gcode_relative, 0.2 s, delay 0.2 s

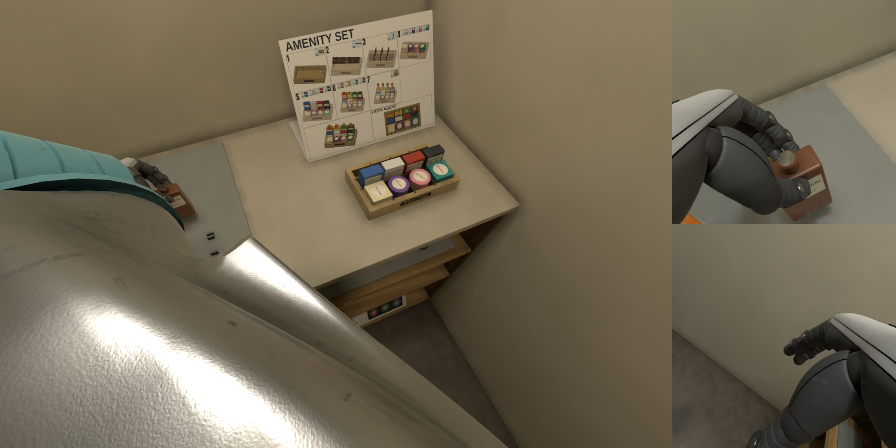R 138 -320 732, 0 0 -100, 88 -48 0, 96, tips 15 -12 123, 21 106 124, 4 106 125. L 145 575 973, 37 -14 -92, -37 -93 -1, 22, tips 16 -28 124, 24 -64 125, 6 -64 126. Base. Head 40 58. Camera 86 44 1468, 40 34 -85, 65 -76 0

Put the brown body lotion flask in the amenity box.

T2 G91 G1 X42.4 Y-16.8 Z7.8 A0.1 B0.2 C-0.5 S6.7
